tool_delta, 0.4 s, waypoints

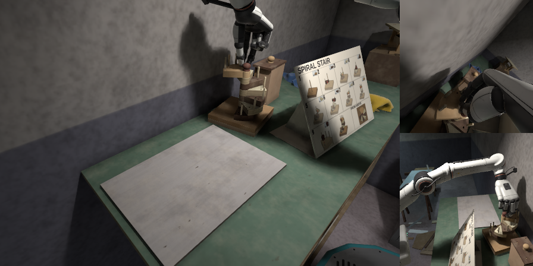R 160 264 852, 1 100 0, 58 0 82, 0, tips 28 60 174, 33 77 178, 9 80 178, -14 60 83, -31 58 75. Base. Camera 1349, 0 56 83, 100 1 0

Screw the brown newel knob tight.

R499500469500504500500t494499500i499497499m500496498r500501498l500501498 B500500500
